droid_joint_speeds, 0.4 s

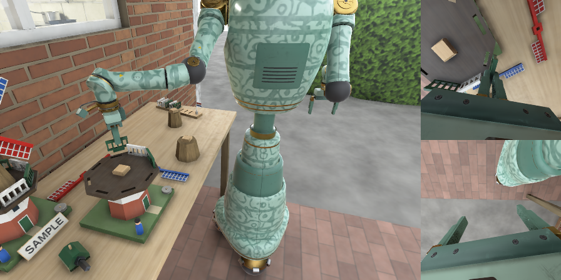R joints -37 -3 20 133 150 118 123, 133 -320 887, -1 0 -100, 0 100 0, 110. L joints -54 7 99 71 91 -111 -128, -321 576 968, 1 -1 -100, 85 53 1, 7. Torso joints 476. Base. Camera -1034 208 1402, 86 4 -51, 4 -100 -1

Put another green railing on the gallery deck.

[0.00, 0.00, 0.00, 0.00, 0.00, 0.00, 0.00, 0.00, -0.02, 0.08, 0.03, -0.25, -0.08, 0.13, -0.24, 1.00, 0.000, 0.000, 0.000, 0.000]
